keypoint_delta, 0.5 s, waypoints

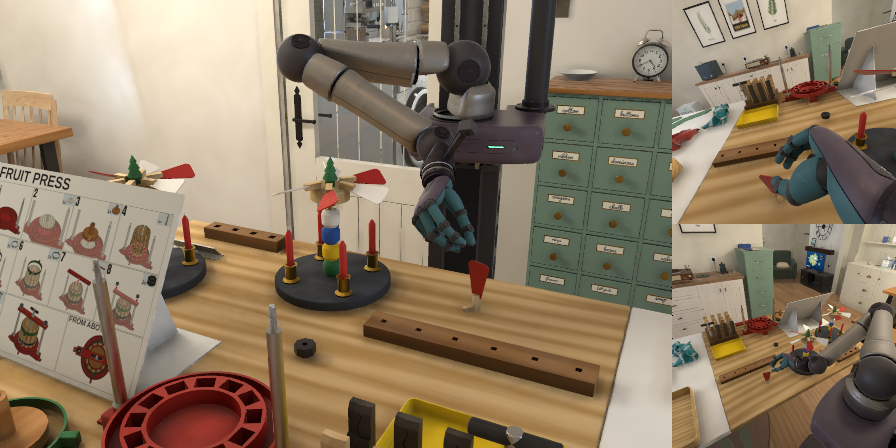R 205 418 979, 47 63 -61, -76 -5 -64, 16, tips 15 31 124, 24 62 125, 6 62 125, -10 40 66, -21 39 60. Base. Camera 537, -1 36 93, 100 3 0

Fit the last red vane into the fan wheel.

R557454430415579597423581602t500500500i500500500m500500500r500500500l500500500 B500500500
